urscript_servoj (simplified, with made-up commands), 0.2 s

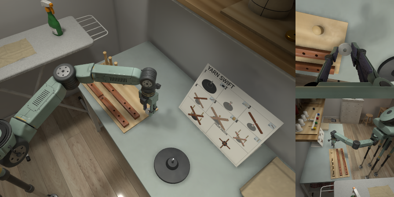R joints -17 100 91 75 80 91 -59, 796 -220 72, 1 -1 -100, 1 -100 1, 37. Torso joints 569. Base. Camera 322 -614 983, 46 39 -80, 65 -76 0
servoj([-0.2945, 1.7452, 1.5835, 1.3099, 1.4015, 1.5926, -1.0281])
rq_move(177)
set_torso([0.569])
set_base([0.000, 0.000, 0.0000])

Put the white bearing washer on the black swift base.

servoj([-0.2170, 1.7702, 1.5631, 1.3159, 1.3816, 1.6171, -0.9853])
rq_move(253)
set_base([0.000, 0.000, -0.0001])
